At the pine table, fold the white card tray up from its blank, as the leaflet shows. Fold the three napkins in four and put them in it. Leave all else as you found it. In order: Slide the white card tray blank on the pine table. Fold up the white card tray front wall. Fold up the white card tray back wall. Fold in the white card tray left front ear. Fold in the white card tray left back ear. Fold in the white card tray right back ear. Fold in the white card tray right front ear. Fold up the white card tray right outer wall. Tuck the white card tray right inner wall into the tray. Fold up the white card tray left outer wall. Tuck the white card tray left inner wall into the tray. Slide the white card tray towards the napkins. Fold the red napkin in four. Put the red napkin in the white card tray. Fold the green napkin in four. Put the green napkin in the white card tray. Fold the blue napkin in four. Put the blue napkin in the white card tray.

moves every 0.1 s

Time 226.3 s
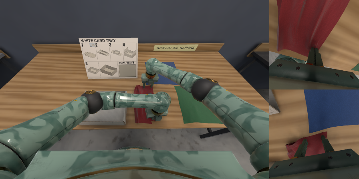C554 R528643359500600500600500509048e571572303 L533642298503600500599497514002e459582295 E500554

hold
hold
hold
R501500500500500501497
R502500500499500502500
R502500500500500501497
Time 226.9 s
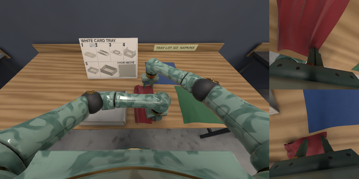C554 R528643359498600500600502509042e572572302 L533642298502600500599497514002e459582295 E500554

R502500500500500498500
R502500500500500497497
R502500500500500497500
R502500500500500498497
R503500500
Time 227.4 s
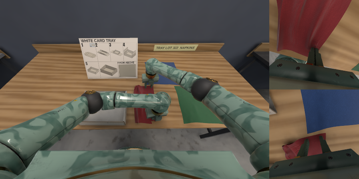C554 R529643359503600500600497509036e571572303 L533642298503600500599497514002e459582295 E500554

R503500500500500500497
R503500500
R502500499500500500497
hold
R500500500500500500497
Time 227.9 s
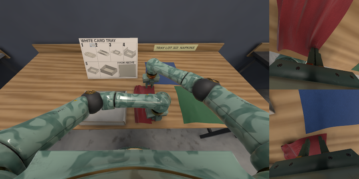C554 R530643359503600500600497509027e572572303 L533642298502600500599498514002e459582295 E500554

hold
R500500500500500500497
hold
hold
R502499500501500498511
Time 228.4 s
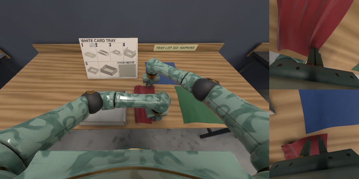C554 R530643359502600500600498509024e572572303 L533642298502600500599497514002e459582295 E500554

R504499500501500496521
R505499500
R505500500500500500500
R504501500500500502500
R501502500500500504500
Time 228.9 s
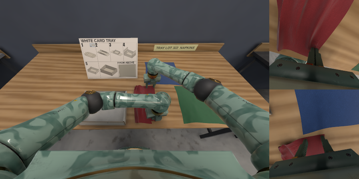C554 R533643359504600501600496509045e574572302 L533642298502600500599497514002e459582295 E500554

R500502500
hold
hold
R500502500500500500497
hold
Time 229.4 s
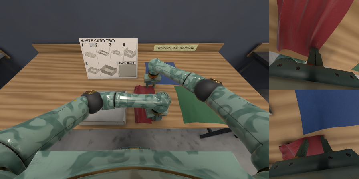C554 R533643360501600501600498509042e574572302 L533642298503600500599497514002e459582295 E500554

R500501500500500499497
hold
hold
hold
R500502499500500500497
hold
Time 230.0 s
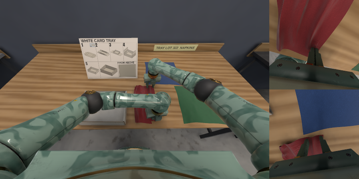C554 R533643360502600501600498509036e574572302 L533642298503600500599497514002e459582295 E500554

R501502499500500500497
hold
hold
hold
R500501500499500499497
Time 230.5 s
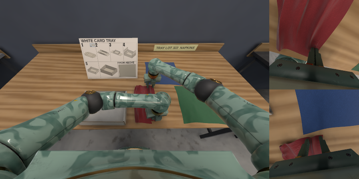C554 R533643359502600501600498509030e575572302 L533642298503600500599497514002e459582295 E500554

R500501500499500499509
R500502500500500500500
R501502499500500500497
hold
hold
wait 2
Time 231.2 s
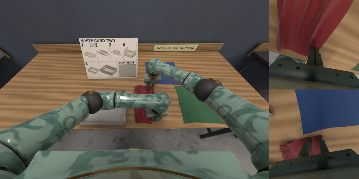C554 R533643359502600500600498509029e574572302 L533642298503600500599497514002e459582295 E500554

R500501500500500500493
hold
hold
hold
R500501500500500499493
hold
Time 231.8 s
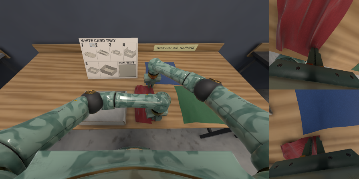C554 R533643360502600500600498509015e574572302 L533642298502600500599497514002e459582295 E500554

hold
hold
R500502499500500500494
hold
hold
hold
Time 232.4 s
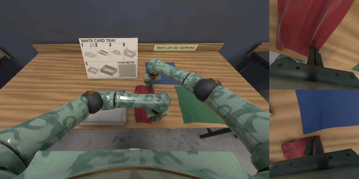C554 R532643359502600500600498509008e574572302 L533642298503600500599497514002e459582295 E500554

R501501500500500500497
hold
R501502500500500500497
hold
hold
R500501499500500500504
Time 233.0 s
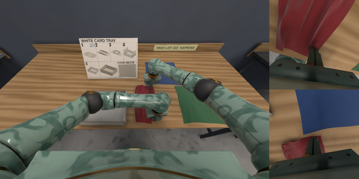C554 R533643360502600500600498509002e574572302 L533642298503600500599497514002e459582295 E500554

hold
hold
hold
hold
R500490499500501500500 L500489499500501501500
R500479499500502500500 L500477499500503501500
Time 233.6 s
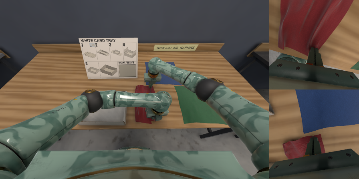C554 R533642359502600500600498509002e575572302 L532640298502600500599498514002e459581295 E500554

R500473499 L501471498500503501500
R499472499499501501500 L500471498500503501500
R500471499499502501500e509485505 L500470498500503501500
R500471499500502501500e509484505 L501469498499503501500
R501470499500502500500 L502468498499503501500
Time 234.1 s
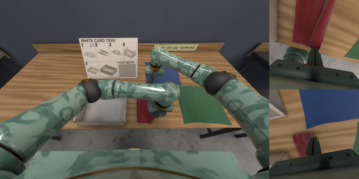C554 R533625359500600501600500505002e581565304 L533622297500600500600500507002e460571301 E500554

R501469498 L502468498500503500500
R502469498500501501500 L503467498e505480508
R503469498499501501500 L504466499500501500500e507478507
R504468498499501500500 L505467499e508475506
R504467499 L505466498500501501500e508474505
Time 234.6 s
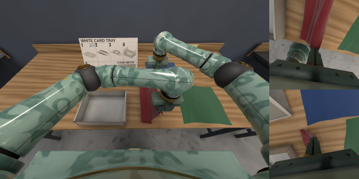C554 R534609358500600500600500503002e585555306 L534605296501600500600499504002e462558305 E500554

R504469498500501500500 L505467498
R505470498 L505468498500501500500
R505470498 L505468498
R504471498 L505469498500501500500
R504472498500501500500 L505470499500502500500e505479500
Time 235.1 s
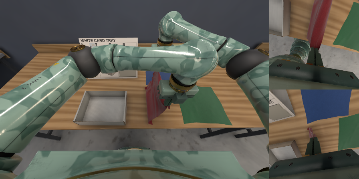C554 R537592358500600500600500502002e588545307 L537587295500600501600500502002e466543307 E500554

R504473498 L504472499e505482499
R504474499 L504473498499501500500
R503476499 L504475498
R502485499 L502484499
hold
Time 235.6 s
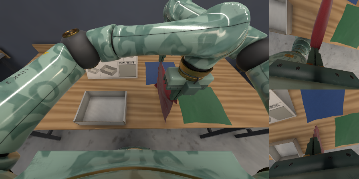C554 R539579357500600500600500501002e590537307 L539574295500600500600500500002e469533307 E500554

hold
R499500500500501500500 L500500500
hold
hold
hold
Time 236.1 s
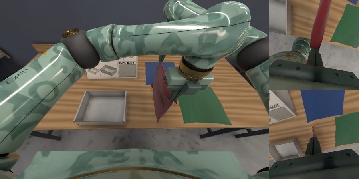C554 R538579357500600500600500500002e590537307 L539574295500600500600500501002e469533306 E500554

hold
hold
hold
hold
hold
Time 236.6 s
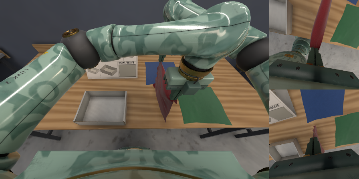C554 R538580357500600500600500500002e590537307 L539574295500600500600500501002e469533306 E500554

hold
hold
hold
hold
hold
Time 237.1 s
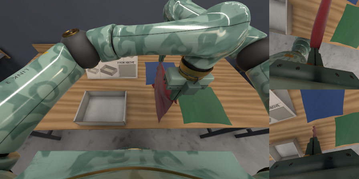C554 R538580357500600500600500500002e590537307 L539574295500600500600500501002e469533306 E500554

hold
hold
hold
hold
hold
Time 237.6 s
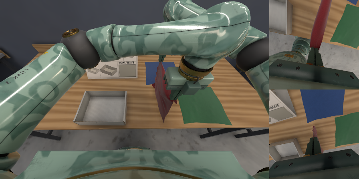C554 R538580357500600500600500500002e590537307 L539574295500600500600500501002e469533306 E500554

hold
hold
hold
hold
hold
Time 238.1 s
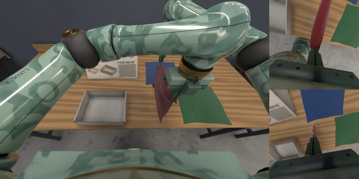C554 R538580357500600500600500500002e590537307 L539574295500600500600500501002e469533306 E500554

hold
hold
hold
hold
hold
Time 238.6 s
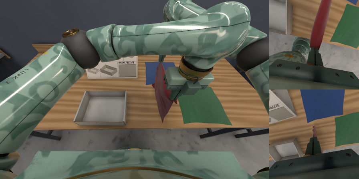C554 R538580357500600500600500500002e590537307 L539574295500600500600500501002e469533306 E500554

hold
hold
hold
hold
hold
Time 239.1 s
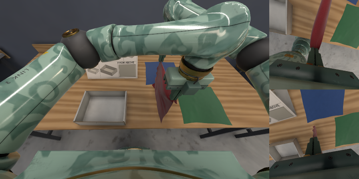C554 R538580357500600500600500500002e590537307 L539574295500600500600500501002e469533306 E500554

hold
hold
hold
hold
hold
hold
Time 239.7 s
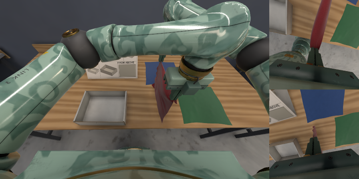C554 R538580357500600500600500500002e590537307 L539574295500600500600500501002e469533306 E500554

R508501500 L508501500
R515503502 L514503500
R514506502 L513506500
R507508501 L507509500
R496510501 L496511499
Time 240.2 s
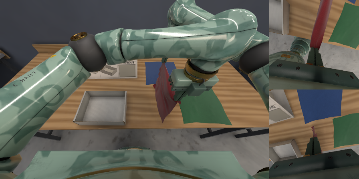C554 R543582358500600500600500500002e592539305 L544577295500600500600500501002e473535305 E500554

R488511500 L488511499
R483511499 L484510499
R482510500 L482510499
R481510500 L481511499
R481511499 L480511499
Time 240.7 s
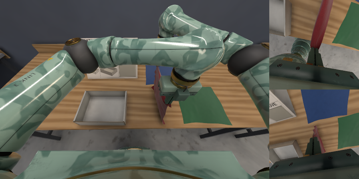C554 R535588358500600500600500500002e587542307 L536583295500600500600500501002e465539308 E500554

R480511499 L480511499
R481511500 L481512500
R481513500 L482513500e483513503
R482514500 L482513499e483515502
R482514500 L482513499
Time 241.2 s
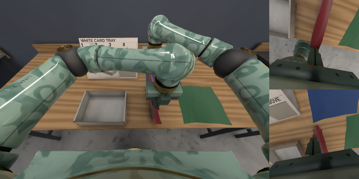C554 R525596358500600500600500500002e578546309 L525590295500600500600500501002e455545310 E500554

R482513499 L482514499
R482514499 L482514499
R483513500 L483514499
R483513500 L483513499
R484513499 L484513499e484513498
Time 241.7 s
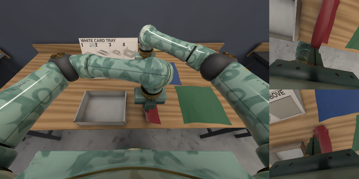C554 R515604358500600500600500500002e570550310 L515598295500600500600500501002e445551310 E500554

R484512499 L484512499e484514497
R484512500 L484512500
R485512500 L485512499
R485512500 L486512499
R486511500 L486511499
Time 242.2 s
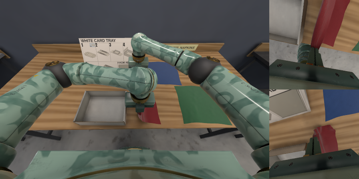C554 R506611358500600500600500500002e561554309 L507605295500600500600500501002e436558308 E500554

R487510499 L486510499
R492506499 L492506499
hold
hold
hold
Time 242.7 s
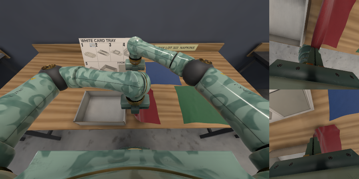C554 R503614358500600501600500500002e557555309 L503608295500600500600500501002e432560307 E500554

hold
hold
hold
R500499500499500500500
hold
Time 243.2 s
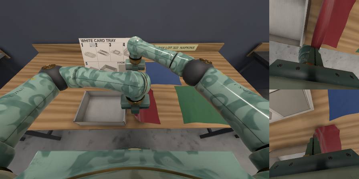C554 R503614358500600500600500500002e556555309 L503608295500600500600500501002e432560307 E500554

hold
hold
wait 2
R506488500 L505488500
R512476500 L510476500e512482506
R516472499 L513472500e514479507
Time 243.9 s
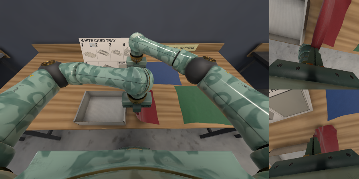C554 R504610358500600500600500500002e560553309 L505604295500600500600500500002e435556308 E500554

R514473499 L513473499e515478506
R513473499500500500500 L513474500
R513473499 L513474500
R513475499 L513475499
R514476500 L513476499500501500500
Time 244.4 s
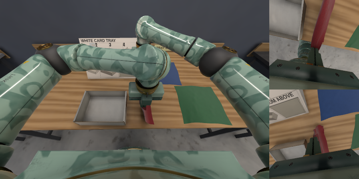C554 R513594358500600500600500500002e568545311 L513588295500600500600500501002e442543311 E500554

R517477500500503500500 L510477500500504500500e510485501
R520478499500506500500 L506478501500507500500e506489500
R523480501500508500500 L502481503500510500500
R526482504500509500500e516492498 L499483507500512500500
R526486506499510500500 L498486511500513500500
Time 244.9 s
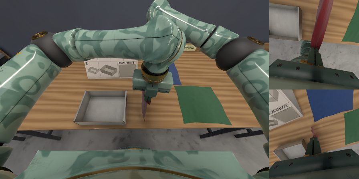C554 R524583359500600501599500489002e578539310 L515577297500600500599500486002e445536311 E500554

R526489508499511500500 L497488514500513500500
R526491508500511500500 L497491516500513500500
R525493507500511500500 L497494516501514500500
R525497506500512499500 L496497516501514500500e498509500
R524499506500512499500 L495499518500514500500
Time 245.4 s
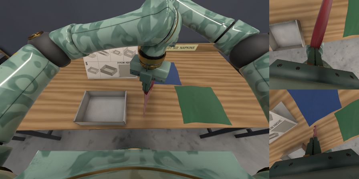C554 R539579363500600500595500467002e585535308 L514573305500600500592500460002e444537311 E500554

R522499505500511500500 L495500519500514500500
R522499504500511500500 L495500520500514500500
R521499503500511500500 L494500520500514500500e494501500
R519500503500512500500 L493500521501514500500e492497500
R516500502500512500500 L493500522501514500500e494498500
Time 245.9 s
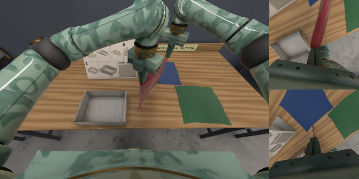C554 R550579366500600500585500447002e591535306 L511573317500600500578500437002e441539311 E500554

R515499502500511500500 L493499522500514500500
R514499501500511500500 L493499522500513500500
R513499500500511499500 L492500522500513500500e497501500
R511499499500511499500 L492500523501514500500e497501500
R508499499500511500500 L492499523501514500500e498501500
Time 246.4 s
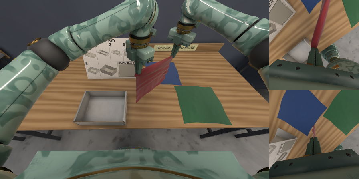C554 R558578367500600500572500430002e595533304 L507573330500600500558500419002e440540311 E500554

R507500499500510500500 L492500523500513500500
R507500499500510500500 L493500523500513500500e502501500
R507499498500510500500 L494500523501513500500e503499500
R506499498500510500500 L495499523501512500500e503498499
R505499498500510500500 L495499522501512500500
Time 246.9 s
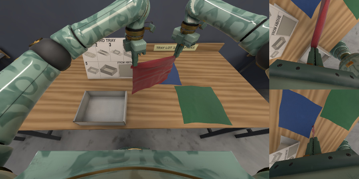C554 R562578366500600500557500418002e598532303 L503573343500600500537500407002e441540311 E500554

R504500498500510500500 L496499522500512500500
R503500497500510500500 L496500522500512500500
R503499497500509500500 L497500522501512500500e510498499
R502499497500509500500 L498499522501511500500
R502499497500509500500 L499499522501511500500
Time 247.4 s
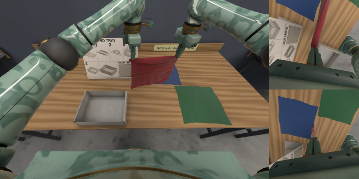C554 R563578365500600500540500408002e600531302 L501573356500600499515499401002e448540311 E500554

R502499497499509500500 L499500521501511500500
R501500497499509500500 L499500520501511500500
L499499512
R500499499 L500499503
hold
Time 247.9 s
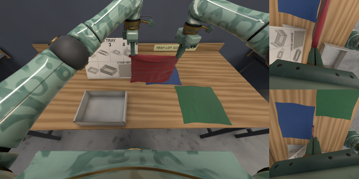C554 R564579364500600500530500404002e601531301 L501573364500600500501500400002e456538310 E500554

hold
hold
L500499500500501500500
hold
L500499499
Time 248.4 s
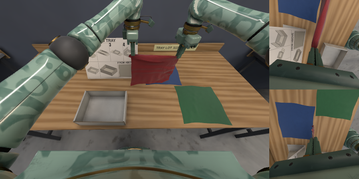C554 R564578364500600500530500405002e601531301 L501573364500600500500500400002e457538310 E500554

hold
hold
hold
hold
hold
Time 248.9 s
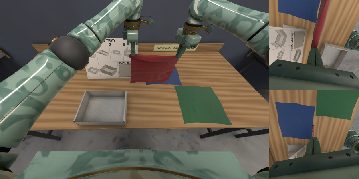C554 R564578364500600500530500405002e601531301 L501573364500600500500500400002e456538310 E500554

hold
hold
hold
hold
hold
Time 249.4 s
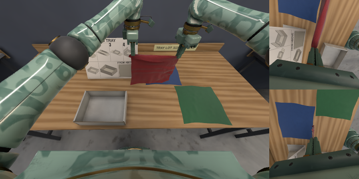C554 R564578364500600500530500405002e601531301 L501573364500600500500500400002e456538310 E500554

hold
hold
hold
hold
hold
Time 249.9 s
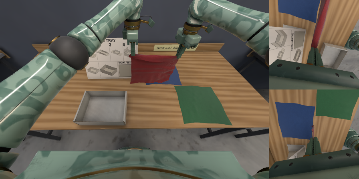C554 R564578364500600500530500405002e601531301 L501573364500600500500500400002e456538310 E500554

R500507497 L499508496
R500515494 L500516493
R500516489 L500517488
R500513484 L500513483
R500511480 L500512479
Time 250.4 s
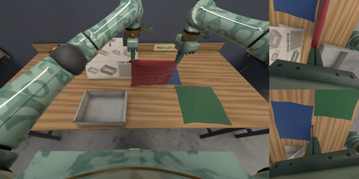C554 R564585360500600500530500405002e605534299 L501580359500600501500501400002e450545310 E500554

R500512480500501500500 L499514479
R501514481 L499515480
R500515482 L500516481
R500515482 L500517480
R500515482 L500517480
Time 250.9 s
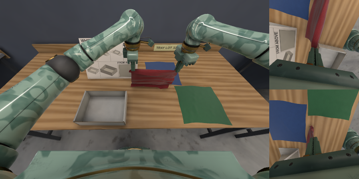C554 R564592350500600500529500404002e612537294 L501587349500600500500500400002e442553309 E500554

R500516481 L500517480
R500517480 L500517479e493516496
R500517481 L499518479
R500517480 L500519479
R500517480 L500519479
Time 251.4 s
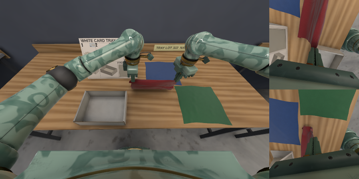C554 R564603339500600500529500404002e617542289 L501599337501600500500500400002e437562307 E500554

R500518480 L500518479
R500517480 L500519478
R500518480 L499519478
R500518480500500499500 L499519478e496517492
R500518480 L500519478
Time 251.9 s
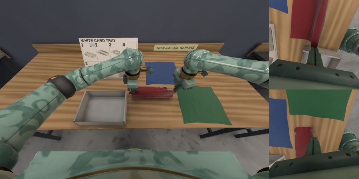C554 R564613328500600500529500404002e621546284 L501610325501600500500500400002e433570303 E500554

R501517480 L500518479
R500517480 L500518479
R500517480 L500518479
R500517481 L500518479
R500517482 L500518479
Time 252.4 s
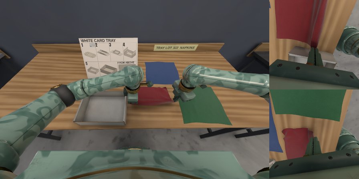C554 R564623317500600500530500404002e624551280 L501620314501600500500500400002e431578298 E500554

R500516482 L499517480e499515489
R500514481 L499515480e499515489
R500513481 L500514479500500501500
R501513481 L500514479
R501512483 L500514481
